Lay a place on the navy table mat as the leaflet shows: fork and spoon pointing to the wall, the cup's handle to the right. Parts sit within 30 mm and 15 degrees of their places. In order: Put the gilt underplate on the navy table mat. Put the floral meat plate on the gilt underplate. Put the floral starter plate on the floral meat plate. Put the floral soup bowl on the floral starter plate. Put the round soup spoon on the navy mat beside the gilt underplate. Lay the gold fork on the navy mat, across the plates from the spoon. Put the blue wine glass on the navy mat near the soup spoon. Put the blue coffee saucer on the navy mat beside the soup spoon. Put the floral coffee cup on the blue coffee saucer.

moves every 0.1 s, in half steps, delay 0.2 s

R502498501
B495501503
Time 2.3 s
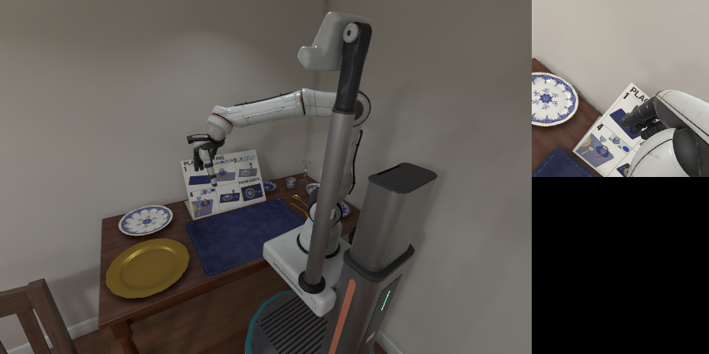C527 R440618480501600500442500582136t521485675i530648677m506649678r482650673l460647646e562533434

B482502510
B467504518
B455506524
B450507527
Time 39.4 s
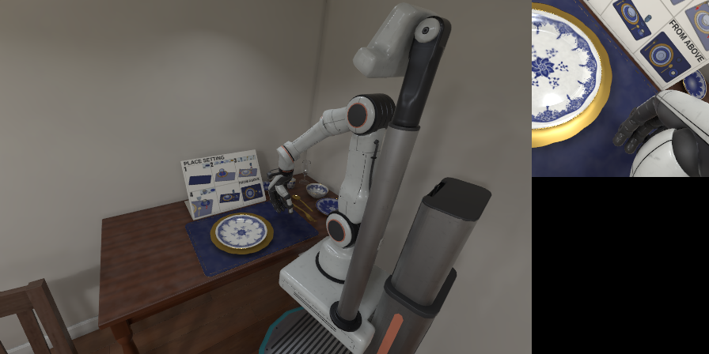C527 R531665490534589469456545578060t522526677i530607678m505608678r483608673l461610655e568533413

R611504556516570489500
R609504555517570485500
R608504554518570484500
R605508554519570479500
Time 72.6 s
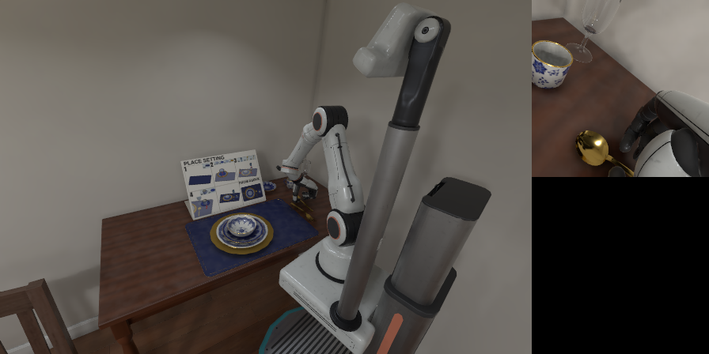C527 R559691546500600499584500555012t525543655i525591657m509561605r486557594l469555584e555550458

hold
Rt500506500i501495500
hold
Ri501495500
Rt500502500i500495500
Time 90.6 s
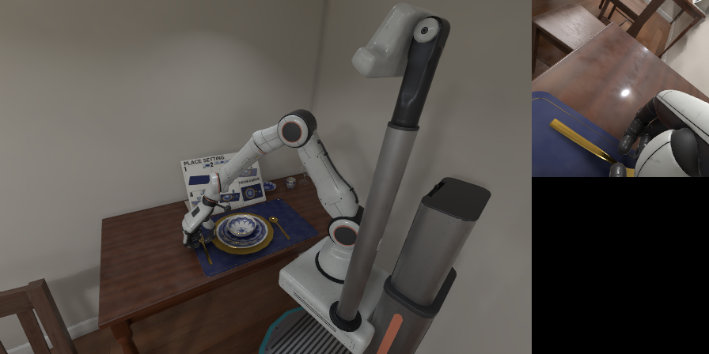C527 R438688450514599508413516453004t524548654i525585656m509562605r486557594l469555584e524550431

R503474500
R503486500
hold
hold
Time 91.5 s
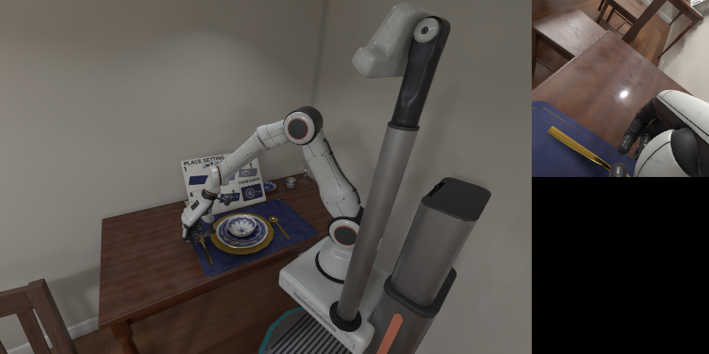C527 R438680450514599507413516453005t524548655i525586657m509562605r486557594l469555584e528547429

Rt500454508i505542503m496584551r496575568l491559565
Rt498472499i506522498m500569522r498585535l488589536
Ri505508498m502532503r501552506l493568505
Rt498494499m501510500r501521498l499534491
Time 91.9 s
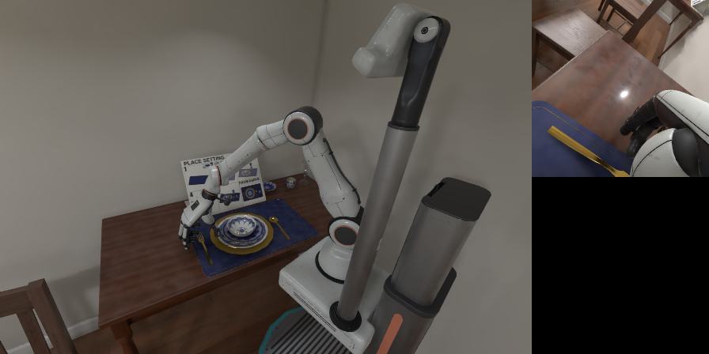C527 R438681450514599507413516453109t523497678i525640679m504614675r481595667l468573644e528547429

Rr500506499l500511495
R506488502500502500500t500509501i500497500m500494500r500496499l500496502
R511472506500504500500t500516501i500493499m500489499r500489500l500494503
R522450517502512501500t500514501i500494499m500489500r500489500l501494503
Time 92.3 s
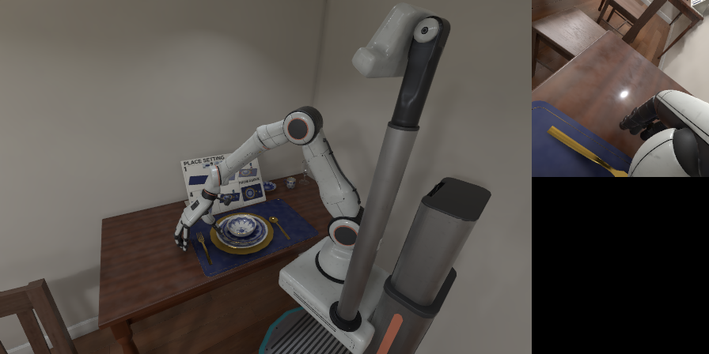C527 R438680450514599507413516453136t521485675i530643679m506649678r482648673l460645647e528547429

R541428532500526503500t500511500i500496498m500488500r500488500l501495502
R562418551500538503500t500511500i500493499m500487500r500489500l500495502
R578424566499546502500t500511500i500489500m500488500r500489500l500495502
R586438575500550500500t500509500i500488500m500488500r500488500l500493503
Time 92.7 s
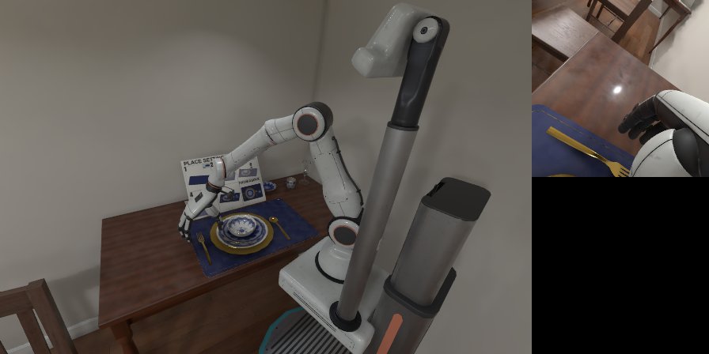C527 R443670454513599507409515462111t521502677i529635678m506635678r482635673l461637651e537542426

R591448581502552501500t500503500i500495500m500495500r500495500l500489503
R593456585503552500500t500502500i500495500m500496500r500496500l500490502
R595464589503552500500t500499500i500499500m500499500r500498500
R594470591504550498500t500505500i500497500m500498500
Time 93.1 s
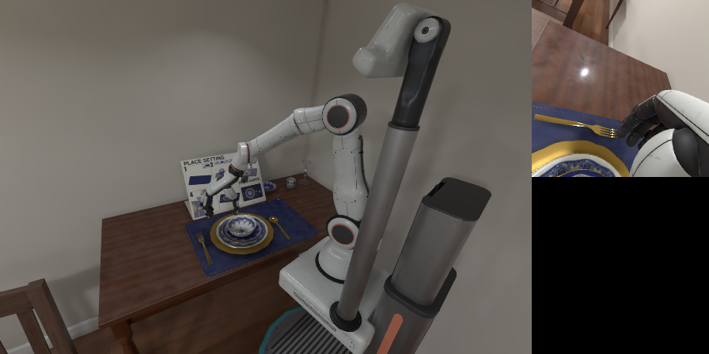C527 R461656469512599501401512499086t522514677i529622678m506620678r483621673l461627655e556535419

R593474593504548498500t500499500i501500500m500499500
R592476597504546498500t500505500i500496500m500498500
R589480597504544498500t500499500i500498500m500499500
R588482599505542496500i500499500m500501500
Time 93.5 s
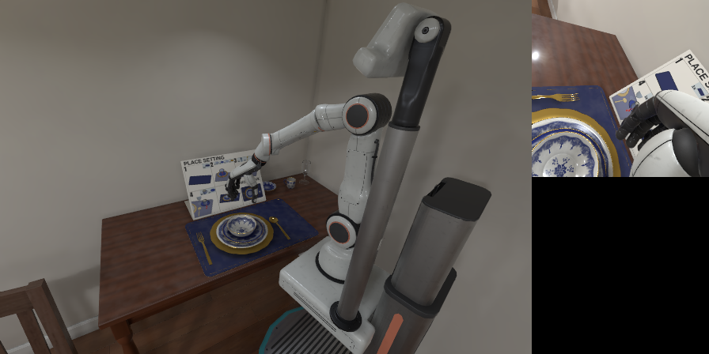C527 R482649488510600498408510537082t522516677i530620678m506618678r483619673l461622655e567533412

R587482600505540496500m500501500
R585484602507538498500
R585488602507536498500
R583490605505534496500
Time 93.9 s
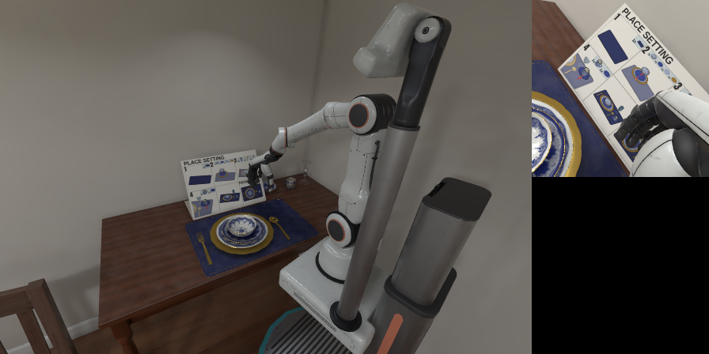C527 R501645509508600496425509565081t521515677i530618678m506618678r483619673l461622655e568533412

R580492605505532496500
R579492607506530495500
R579494607506528495500
R578494609507526498500
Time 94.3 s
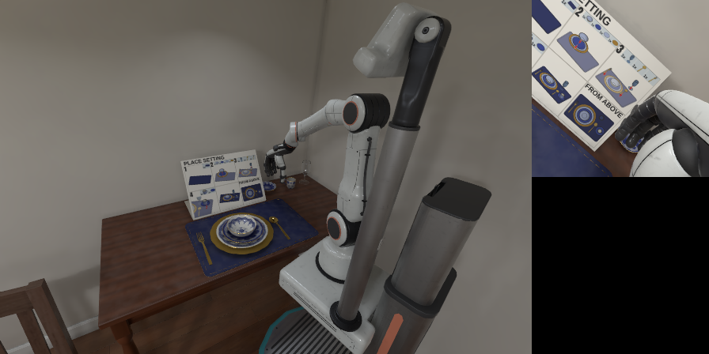C527 R519642532507600496445507583082t521515677i530618678m506618678r483619673l461622655e567534419

R576496610507524498500
R572498609505522496500
R569500610505520496500
R568500614508518496500
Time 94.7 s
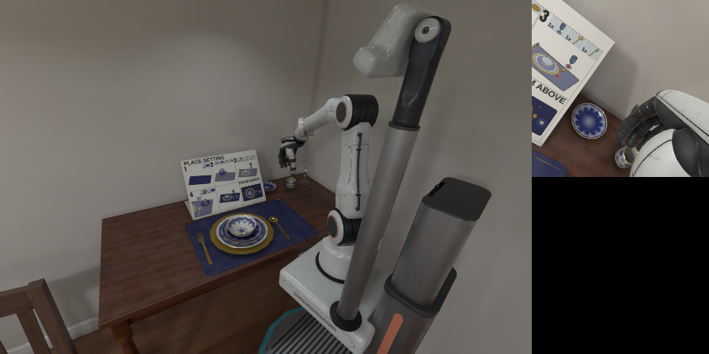C527 R537641555507600497463505593082t521515677i530618678m506618678r483619673l461622655e566537434

R568500611508516496500
R568502614507516498500
R566506614507514498500
R559510609507512498500
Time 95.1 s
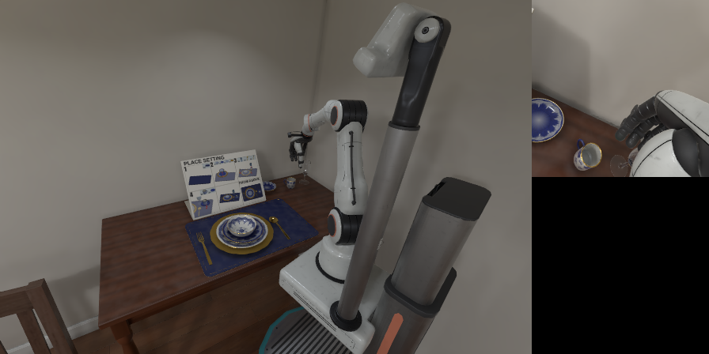C527 R552641579509600498476504597082t521515677i530618678m506618678r483619673l461622655e567545451

R556514607508510496500
R546516587507506498500
R531516557507504498500
R517510531
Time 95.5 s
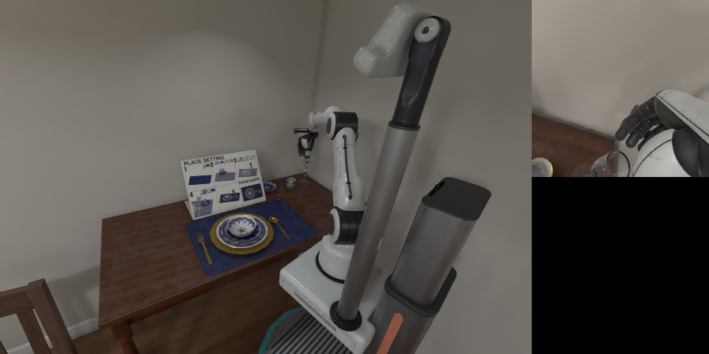C527 R566643604510600499485503599082t521515677i530618678m506618678r483619673l461622655e570559470

R506502512
hold
hold
hold
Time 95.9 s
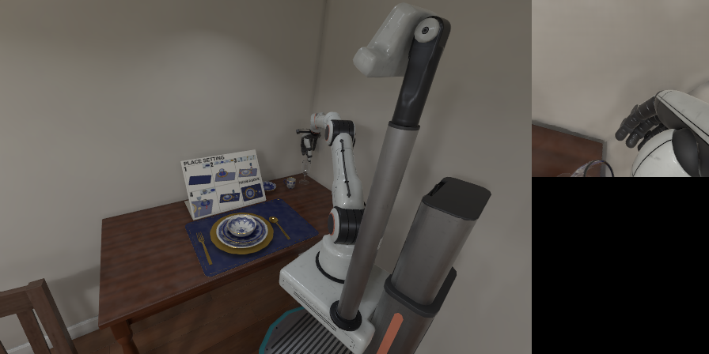C527 R571646612510599501487501599082t521515677i530618678m506618678r483619673l461622655e572566477

hold
hold
R496498495
hold
hold
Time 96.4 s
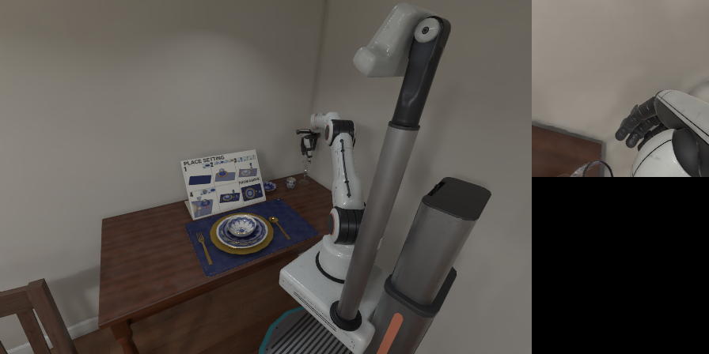C527 R571646613511599501487500599082t521515677i530618678m506618678r483619673l461622655e572566477

hold
R499504489
R497512478
R496530476
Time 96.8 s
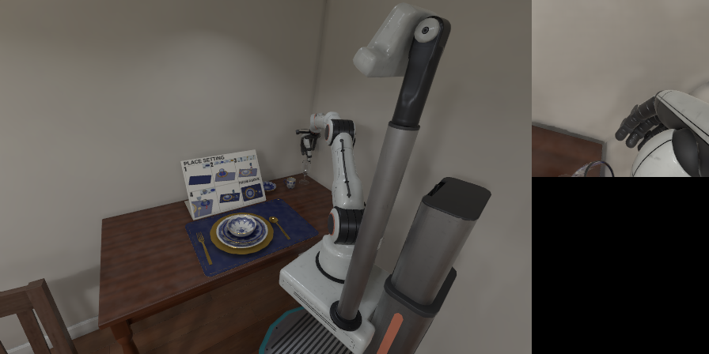C527 R571646612511599502487500599082t521515677i530618678m506618678r483619673l461622655e572566477

R496548482
R499556489
R501550496
R500532497
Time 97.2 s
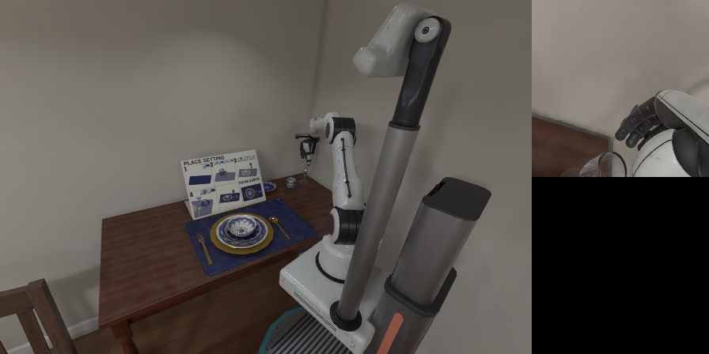C527 R570653608511599502487500599082t521515677i530618678m506618678r483619673l461622655e571563475

R500516497
R500504497
hold
hold
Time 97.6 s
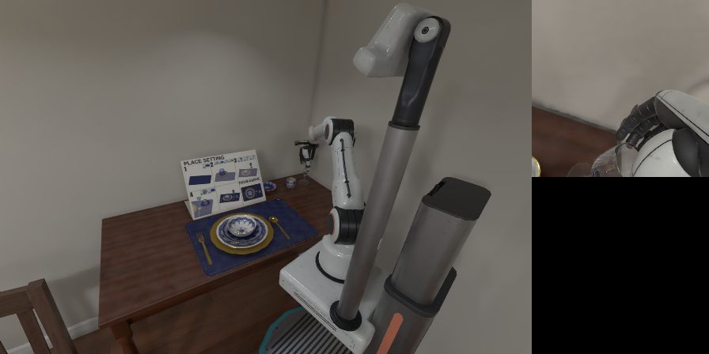C527 R570661608511599502487500599082t521515677i530618678m506618678r483619673l461622655e571565476

hold
Rt500505500i500494500m500494500r500494500l500494500
Rt500511500i500489500m500489500r500489500l500489500
Rt500511500i500488500m500488500r500488500l500489500
Rt500511500i500488500m500488500r500488500l500489500
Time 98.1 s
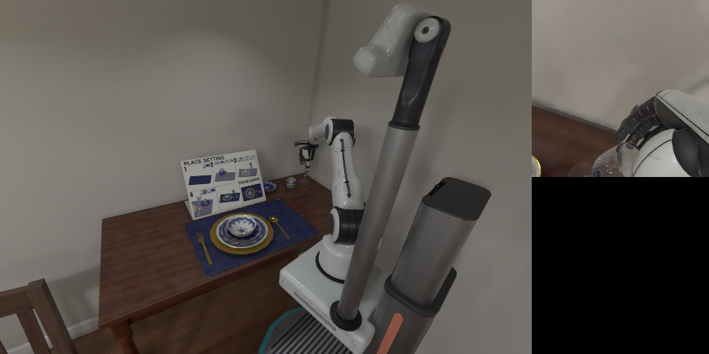C527 R570661608511599502487500599076t522518677i530614678m506615678r483615673l461617655e571565476

Rt500510500i500488500m500488500r500488500l500489500
Rt500510500i500495500m500495500r500495500l500495500
Rt500501499i500499499m500500499r500496500l500496500
Rt500506498i500498499m500500499
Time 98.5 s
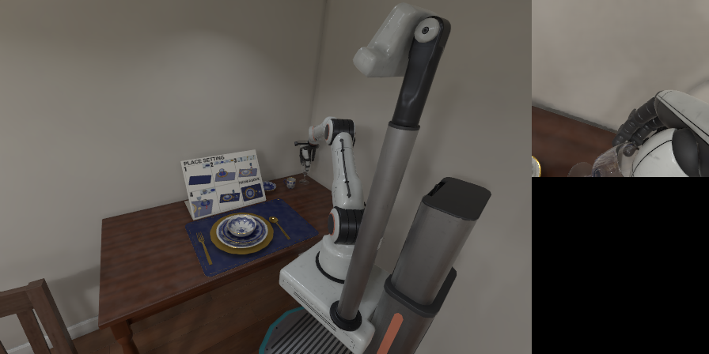C527 R570661608511599502487500599051t522528677i530601679m506601679r483599673l461602655e571565476

Rt500510498i500494499m500497499
Rt501512498
Rt501512498i499492499m500495499r500498500l500498500
Rt501512498i499491499m500494499l500497500
Rr500498500
